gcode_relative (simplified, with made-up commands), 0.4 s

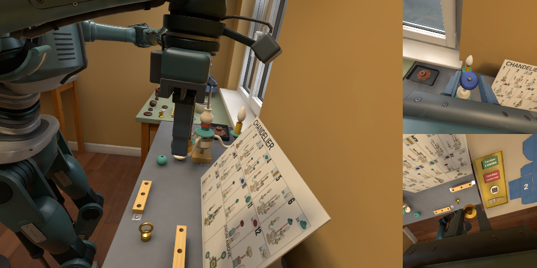R 367 -464 345, -1 0 -100, -32 -95 0, 29. L 567 24 332, 78 -19 -60, -25 -97 -1, 41. Base. Camera 307 -727 483, 29 86 -42, 96 -26 12

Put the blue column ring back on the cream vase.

T1 G91 G1 X0.0 Y0.0 Z0.0 A0.0 B0.0 C0.0 S0.0
T2 G91 G1 X-0.1 Y0.2 Z-11.7 A0.1 B0.2 C0.0 S30.9
